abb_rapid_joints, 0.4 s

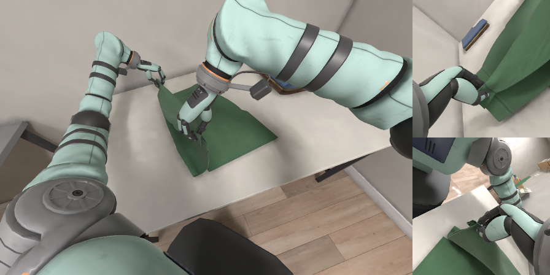R joints 109 13 -58 81 147 -96 -19, 349 174 186, 0 0 -100, -77 64 0, 0, tips 12 41 100, 18 52 105, 2 50 105. L joints 49 66 8 61 117 -111 -14, 574 524 100, 0 0 -100, -77 63 0, 1, tips 15 -35 103, 18 -49 105, 6 -48 105. Torso joints 149. Base. Head 28 42. Camera 197 42 447, 46 35 -82, 45 -88 -12
T_ROB_R: MoveAbsJ [108.9,13.4,-58.3,81.2,146.8,-96.3,-19.3], vmax, fine, tool0;
T_ROB_R: g_MoveTo 0.0;
T_ROB_R: Set_thumb [11.6,41.1,100.1];
T_ROB_R: Set_index [17.6,51.6,105.1];
T_ROB_R: Set_middle [2.2,50.3,104.8];
T_ROB_L: MoveAbsJ [49.2,66.1,8.0,60.7,117.1,-111.1,-14.3], vmax, fine, tool0;
T_ROB_L: g_MoveTo 0.8;
T_ROB_L: Set_thumb [14.9,-35.1,102.7];
T_ROB_L: Set_index [17.8,-48.7,105.3];
T_ROB_L: Set_middle [5.9,-48.1,104.8];
Set_torso [149.0];
Set_base [0.0,0.0,0.0];
Set_head [28.0,42.0];

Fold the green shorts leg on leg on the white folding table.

T_ROB_R: MoveAbsJ [110.6,9.4,-58.5,79.4,145.5,-94.8,-18.5], vmax, fine, tool0;
T_ROB_R: Set_thumb [17.7,67.1,81.7];
T_ROB_R: Set_index [16.6,24.6,90.9];
T_ROB_R: Set_middle [4.0,36.9,98.3];
T_ROB_L: MoveAbsJ [44.9,68.7,11.1,60.4,120.2,-112.3,-16.0], vmax, fine, tool0;
T_ROB_L: g_MoveTo 0.0;
T_ROB_L: Set_thumb [18.9,-68.9,80.3];
T_ROB_L: Set_index [15.8,-21.5,89.9];
T_ROB_L: Set_middle [4.1,-35.1,98.3];
Set_base [16.7,-19.4,-0.5];
Set_head [27.9,42.1];
